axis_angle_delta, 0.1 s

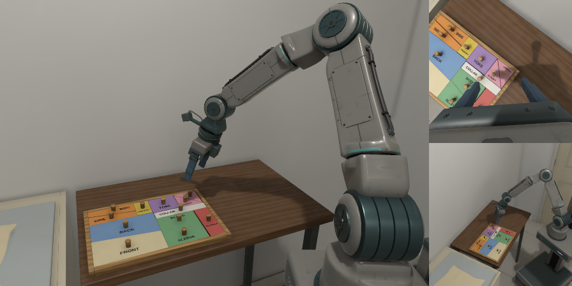R 398 -420 128, 32 -14 -94, -39 -92 1, 89. Base. Camera 340 449 554, 0 -93 -36, -100 -1 2

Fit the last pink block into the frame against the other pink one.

position: -2.9 3.7 3.7; rotation: 0.32 -0.60 -0.73 0.1; gripper: 11.0
base: 0.0 0.0 0.0
